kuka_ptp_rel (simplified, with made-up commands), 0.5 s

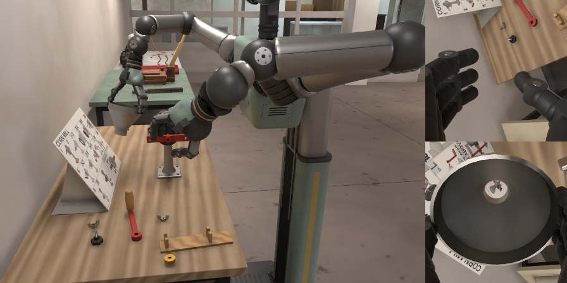R joints 121 54 -108 115 -71 12 -3, 538 -221 307, 24 19 -95, -90 41 -15, 122, tips 0 -71 146, 23 65 147, 0 69 147, -23 65 147. L joints 53 125 -52 125 -33 47 86, 390 408 392, 46 -60 -66, -55 39 -74, 38, tips 0 29 145, 23 -27 146, 0 -27 147, -23 -27 146. Torso joints 713. Base. Camera 406 1207 696, -13 -92 -36, -99 14 1

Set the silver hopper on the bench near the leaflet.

R: PTP_REL {A1 -3.45, A2 2.77, A3 -6.46, A4 -15.86, A5 -4.27, A6 1.55, A7 -7.57}
R: GRIP(107.9)
